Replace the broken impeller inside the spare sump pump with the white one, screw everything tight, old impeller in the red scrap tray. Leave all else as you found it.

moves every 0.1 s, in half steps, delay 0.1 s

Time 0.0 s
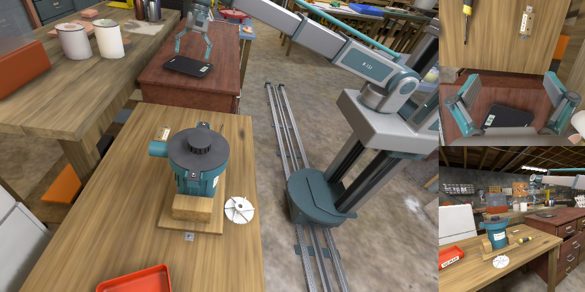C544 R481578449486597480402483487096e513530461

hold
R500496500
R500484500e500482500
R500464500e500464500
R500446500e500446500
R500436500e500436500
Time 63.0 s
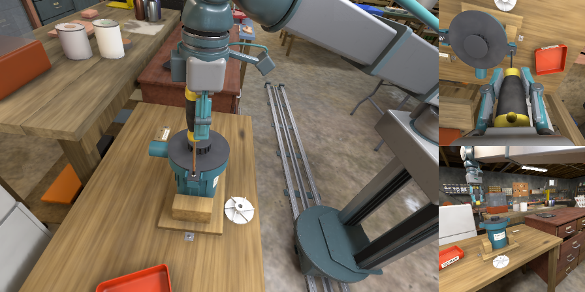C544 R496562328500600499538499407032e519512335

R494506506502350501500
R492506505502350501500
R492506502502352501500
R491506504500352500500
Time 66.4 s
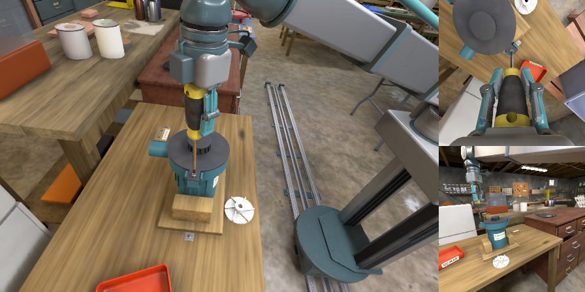C544 R496561328500600500560500420032e519511335

R503500492500646500500
R501500491500646500500
R499500490500646500500
R496500491500646500500
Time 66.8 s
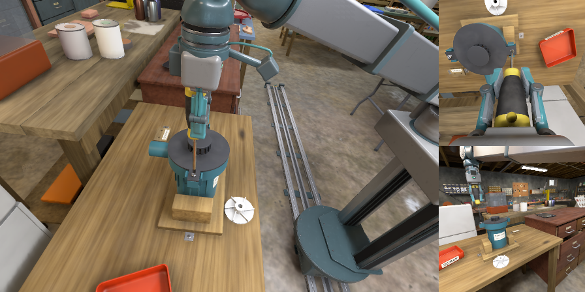C544 R496561326500600500468500405032e519511333

R495498492500646500500
R493498493500646500500
R493500496500646500500
R492504497500622500500
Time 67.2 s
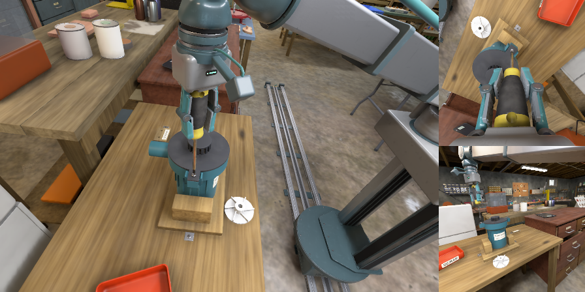C544 R495561325500600500408500462032e518511332

R496510500500576500500
R500512500500508500500
R504510500500438500500
R508506503500388500500
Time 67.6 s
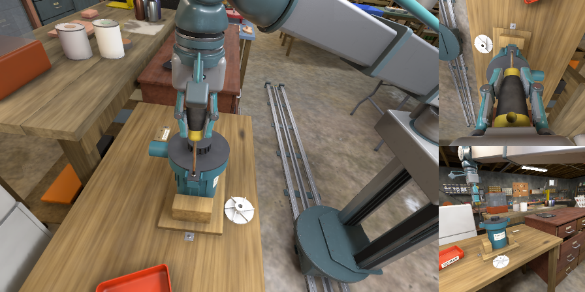C544 R495562325500600500402500481032e518512332

R508506505500362500500
R507506507500354500500
R504506505501352498500
R502506508501352498500
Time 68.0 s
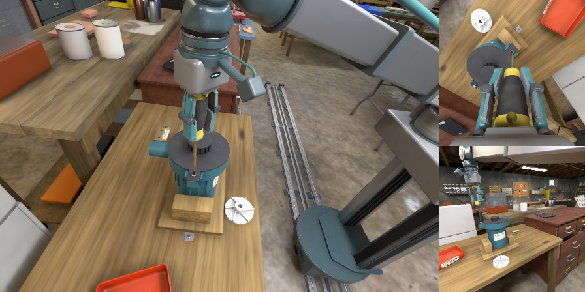C544 R496562326499600500437499422032e519512333

R500506507501352498500
R501506510500352500500
R499506509500350500500
R496506510500350500500
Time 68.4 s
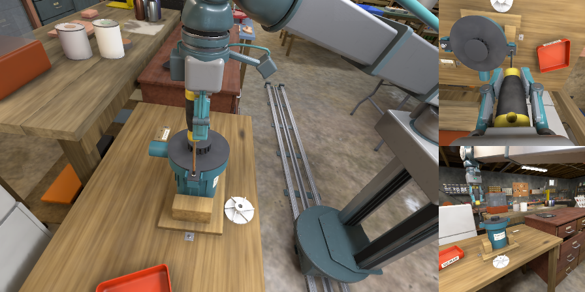C544 R496562327500600500517500402032e519512334

R493506507501350498500
R493506507500352500500
R491506506500352500500
R491506504500352500500
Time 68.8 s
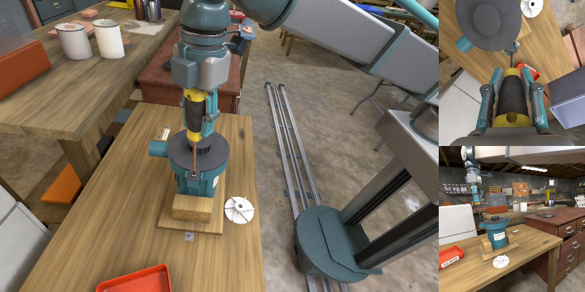C544 R495562329500600500591500458032e518512335

R490506501500352500500
R492506497502352501500
R490506496500350500500
R492506495500350500500
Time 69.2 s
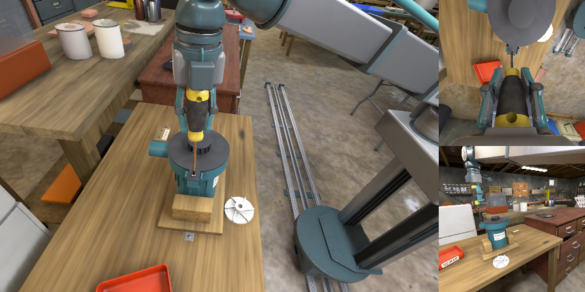C544 R494562329500600500591500541032e517512335

R494506494500350500500
R495506492500352500500
R496506491500352500500
R498506492500378500500
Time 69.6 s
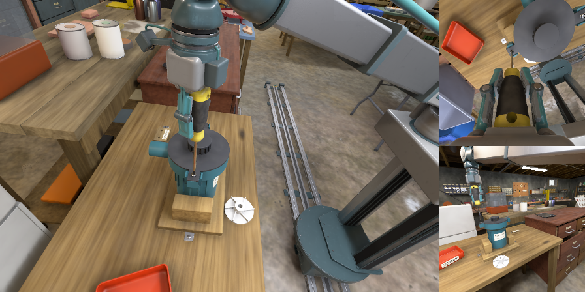C544 R493562327500600500528500596032e516511334

R500506496500422500500
hold
hold
hold
